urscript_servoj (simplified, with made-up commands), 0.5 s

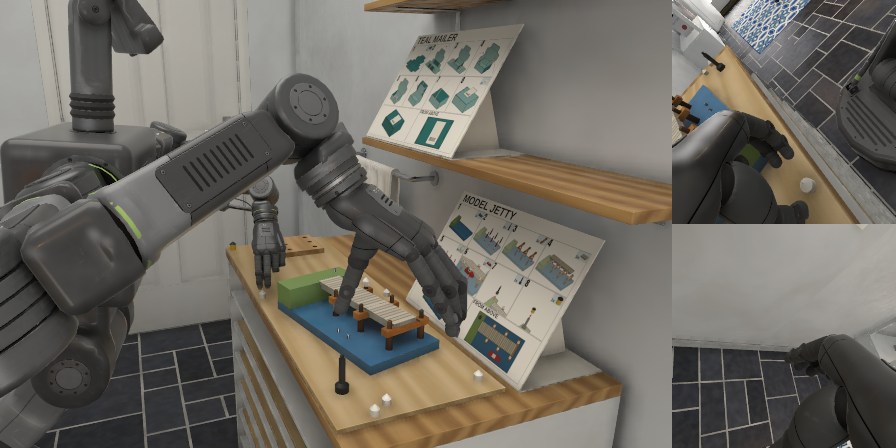R joints 115 87 -84 123 -107 92 -124, 399 -422 1054, 0 0 -100, 91 -42 0, 96, tips 15 -12 123, 21 106 124, 4 106 125, -13 107 122, -28 104 102. L joints 79 89 -98 120 116 -54 -76, 291 308 808, 0 0 -100, 0 100 0, 42, tips 15 -18 124, 24 -75 125, 6 -75 125, -10 -40 66, -22 -40 60. Torso joints 245. Base. Camera 242 -919 1295, 18 95 -27, 98 -18 0
right: servoj([2.0078, 1.5263, -1.4747, 2.1413, -1.8688, 1.6026, -2.1564])
right: rq_move(0)
right: set_thumb([0.015, -0.012, 0.123])
right: set_index([0.021, 0.106, 0.124])
right: set_middle([0.004, 0.106, 0.125])
right: set_ring([-0.013, 0.107, 0.122])
right: set_little([-0.028, 0.104, 0.102])
left: servoj([1.3752, 1.5513, -1.7054, 2.0874, 2.0266, -0.9446, -1.3264])
left: rq_move(143)
left: set_thumb([0.015, -0.018, 0.124])
left: set_index([0.024, -0.075, 0.125])
left: set_middle([0.006, -0.075, 0.125])
left: set_ring([-0.010, -0.040, 0.066])
left: set_little([-0.022, -0.040, 0.060])
set_torso([0.245])
set_base([0.000, 0.000, 0.0000])

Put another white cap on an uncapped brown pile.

left: servoj([1.3640, 1.5472, -1.7108, 2.0811, 2.0236, -0.9406, -1.3468])
left: rq_move(142)
left: set_middle([0.006, -0.074, 0.125])
set_base([0.000, 0.000, 0.0001])
